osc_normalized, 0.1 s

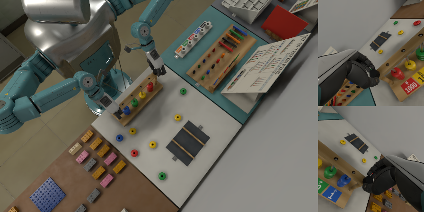R 450 -143 1001, -1 0 -100, 100 -5 -1, 27, tips 16 26 124, 21 68 125, 4 69 125. L 451 139 1000, 0 -1 -100, -100 5 0, 28, tips 15 -26 124, 21 -69 125, 4 -70 125. Base. Camera 772 -205 1882, -20 23 -95, 75 67 1

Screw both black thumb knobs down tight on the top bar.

[0.000, 0.000, 0.000, 0.002, -0.004, 0.153, 0.32, -0.003, -0.008, 0.004, 0.000, 0.000, 0.000, 0.000, 0.000, 0.000, 0.002, 0.000, 0.000, 0.002, 0.005, 0.154, 0.31, -0.002, 0.008, -0.001, 0.000, 0.000, 0.000, 0.000, 0.000, 0.000, 0.000, 0.000, 0.000]
